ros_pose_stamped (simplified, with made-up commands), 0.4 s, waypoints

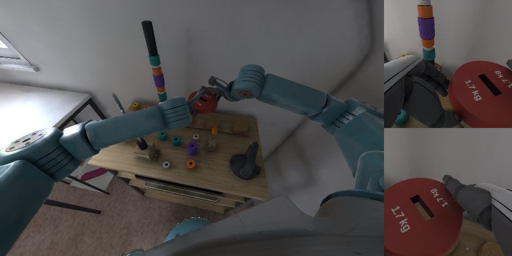R 526 -236 160, 15 41 -90, 81 -57 -12, 0, tips 64 96 79, 23 80 104, 5 84 111. L 526 -143 171, 24 -62 -75, -90 -43 7, 36, tips 10 -22 124, 20 -73 125, 4 -73 125. Base. Camera 158 -25 533, 59 -20 -78, -32 -95 0
right_pose: {position: {x: 0.5261, y: -0.2362, z: 0.1604}, orientation: {x: -0.870, y: -0.439, z: -0.162, w: 0.151}}
right_gripper: {position: 0.0000}
right_thumb: {thumb_x: 0.0640, thumb_y: 0.0960, thumb_z: 0.0795}
right_index: {index_x: 0.0231, index_y: 0.0803, index_z: 0.1043}
right_middle: {middle_x: 0.0046, middle_y: 0.0839, middle_z: 0.1106}
left_pose: {position: {x: 0.5258, y: -0.1425, z: 0.1707}, orientation: {x: 0.798, y: -0.487, z: 0.281, w: 0.218}}
left_gripper: {position: 0.0362}
left_thumb: {thumb_x: 0.0099, thumb_y: -0.0219, thumb_z: 0.1237}
left_index: {index_x: 0.0199, index_y: -0.0734, index_z: 0.1254}
left_middle: {middle_x: 0.0038, middle_y: -0.0726, middle_z: 0.1252}
base: {forward: 0.0000, left: 0.0000, turn_left: 0.000}

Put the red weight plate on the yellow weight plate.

right_pose: {position: {x: 0.5363, y: -0.1646, z: 0.2452}, orientation: {x: -0.848, y: -0.481, z: -0.162, w: 0.153}}
right_index: {index_x: 0.0241, index_y: 0.0753, index_z: 0.1043}
right_middle: {middle_x: 0.0046, middle_y: 0.0840, middle_z: 0.1107}
left_pose: {position: {x: 0.5287, y: -0.0788, z: 0.2563}, orientation: {x: 0.813, y: -0.461, z: 0.288, w: 0.209}}
left_gripper: {position: 0.0339}
left_thumb: {thumb_x: 0.0150, thumb_y: -0.0230, thumb_z: 0.1240}
left_index: {index_x: 0.0211, index_y: -0.0706, index_z: 0.1251}
left_middle: {middle_x: 0.0038, middle_y: -0.0724, middle_z: 0.1252}
